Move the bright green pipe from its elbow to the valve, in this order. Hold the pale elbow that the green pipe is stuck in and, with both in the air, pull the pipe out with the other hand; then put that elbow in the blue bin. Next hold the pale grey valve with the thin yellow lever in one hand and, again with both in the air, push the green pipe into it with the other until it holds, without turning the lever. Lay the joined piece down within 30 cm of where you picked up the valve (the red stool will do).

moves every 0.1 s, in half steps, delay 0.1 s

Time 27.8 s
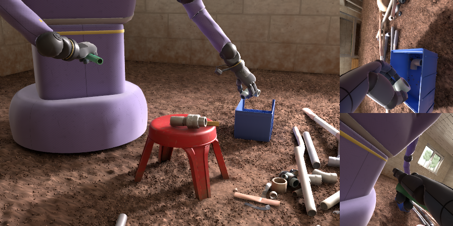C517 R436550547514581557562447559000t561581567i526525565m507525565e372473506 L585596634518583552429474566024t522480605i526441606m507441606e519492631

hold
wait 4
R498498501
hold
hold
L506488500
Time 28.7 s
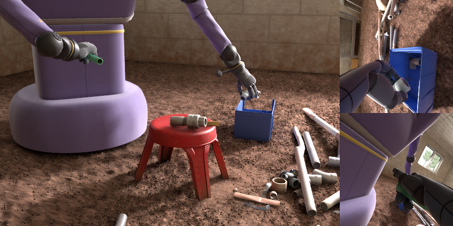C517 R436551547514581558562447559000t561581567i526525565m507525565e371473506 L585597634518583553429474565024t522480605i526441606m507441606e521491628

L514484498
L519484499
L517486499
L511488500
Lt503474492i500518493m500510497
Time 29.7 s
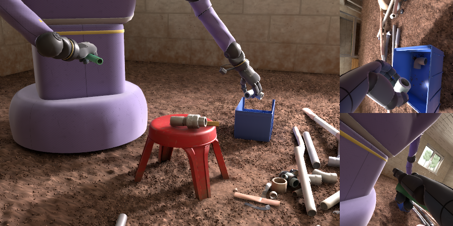C517 R436551547514581558562447559000t561581567i526525565m507525565e372473506 L589594634518583553429474566031t522484606i526438606m507438606e524490628

Lt496508500i500491500
Lt496504500
hold
hold
hold
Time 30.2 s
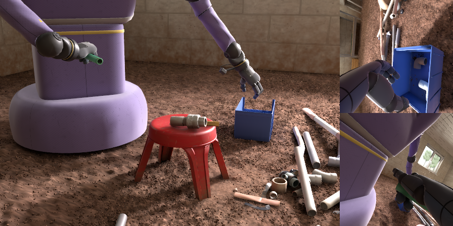C517 R436551547514581558562447559000t561581567i526525565m507525565e372473506 L589594634518583553429474566046t518491606i526429606m507429606e524490628

hold
L492492490t499500500
L485482485
L479468481
L476460473500502500500
L467458462500504500500
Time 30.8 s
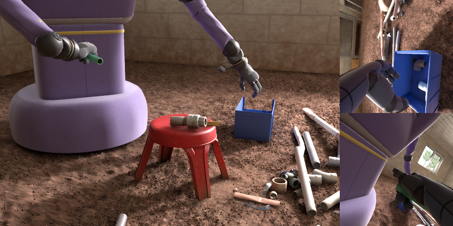C517 R436550547514581558562447559000t561581567i526525565m507525565e371473506 L585590630518583553429474566047t517491606i526429606m507429606e515490642

L456456445498508501500
L448458431495512504500
L444466422492520508500
L440476419490526508500
L441480414490528508500
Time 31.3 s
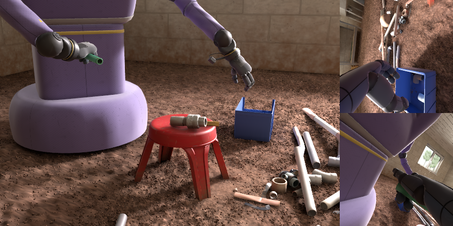C517 R436551547514581558562447559000t561581567i526525565m507525565e372473506 L572580613521586547439474575047t517491606i526429606m507429606e507489651

L440482412491528510500
L440484412491530510500
L440484412489530511500
L441484414489530511500
L441482414491530510500
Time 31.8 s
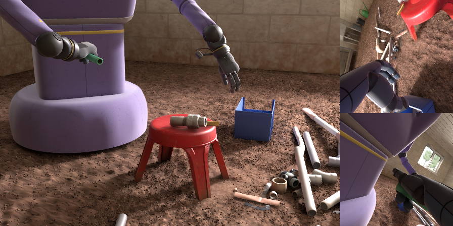C517 R436551547514581558562447559000t561581567i526525565m507525565e372473506 L556576588524591533465477591047t517491606i526429606m507429606e509490650

L441482414491528510500
L441484414489528509500
L443484413489530509500
L443482413489530511500
L441482414491530510500
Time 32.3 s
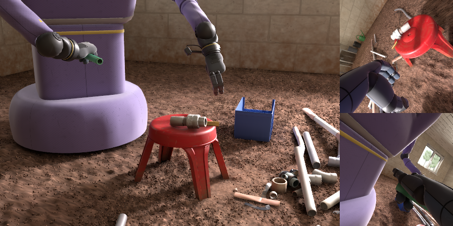C517 R436551547514581558562447559000t561581567i526525565m507525565e371473506 L540572563523596517494484599047t517491606i526429606m507429606e514491641

L441484414491530510500
L443484413489528511500
L443484413489528511500
L441486416491528510500
L443490415492526508500
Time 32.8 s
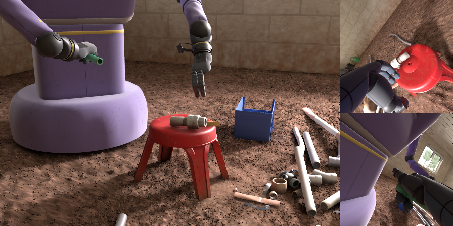C517 R436551547514581558562447559000t561581567i526525565m507525565e371473506 L524569538517599503523493597047t517491606i526429606m507429606e519493625

L445498419492522508500e487510421
L451508427494516507500
L457516438497510503500
L468518453498504501500
L476514469
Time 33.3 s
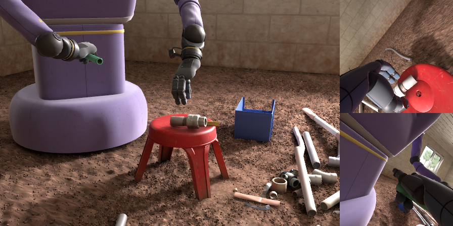C517 R436551547514581558562447559000t561581567i526525565m507525565e372473507 L510571518512599496538499592047t517491606i526429606m507429606e514495606

L486508482
L494502492
hold
hold
L501504502
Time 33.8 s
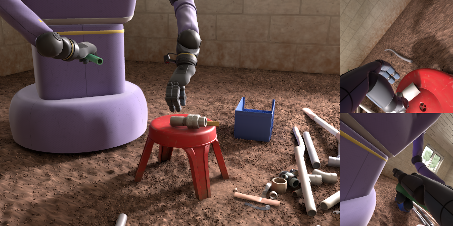C517 R436551547514581558562447559000t561581567i526525565m507525565e372473507 L508574514512599495538500592047t517491606i526429606m507429606e512495602

L503514501
L502524499501502502500
L504530500
L503530501
L503524501t500495500i500505500m500505500
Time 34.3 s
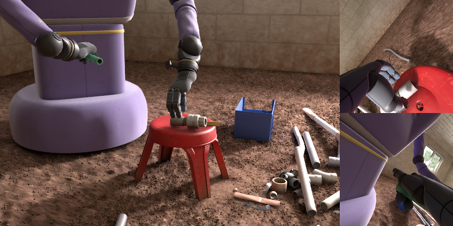C517 R436551547514581558562447559000t561581567i526525565m507525565e372473507 L509580514511599496539500592047t517491606i526429606m507429606e511495596

L503518501
L501510502t500495500i500505500m500505500
L498502501t500496500i500505500m500505500
Lt500496500i500505500m500505500
Lt500496500i500505500m500505500
